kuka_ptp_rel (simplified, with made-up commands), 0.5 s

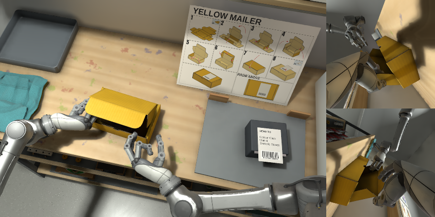R joints 46 30 -102 109 -68 -57 38, 455 100 133, 97 24 -10, -22 96 18, 56, tips 13 14 134, 25 85 136, 7 86 136, -11 43 71. L joints -9 36 4 112 111 -47 -156, 554 299 107, 96 -27 -9, 27 96 -1, 0, tips 16 -36 134, 24 -50 134, 6 -52 132, -11 -47 60. Torso joints 799. Base. Camera 166 0 969, 43 8 -90, 22 -98 2

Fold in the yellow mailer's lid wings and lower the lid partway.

R: PTP_REL {A1 -8.20, A2 -10.22, A3 10.57, A4 8.69, A5 14.05, A6 -15.55, A7 -2.81}
R: GRIP(64.2)
R: SET_thumb({thumb_x 0.4, thumb_y 0.1, thumb_z 0.2})
R: SET_index({index_x 0.1, index_y 2.0, index_z -0.2})
R: SET_middle({middle_x 0.1, middle_y 1.6, middle_z -0.2})
R: SET_ring({ring_x 0.0, ring_y -0.4, ring_z 1.0})
L: PTP_REL {A1 0.06, A2 0.03, A3 -0.02, A4 0.01, A5 -0.04, A6 0.03, A7 0.10}
L: SET_thumb({thumb_x -0.2, thumb_y -0.6, thumb_z -0.9})
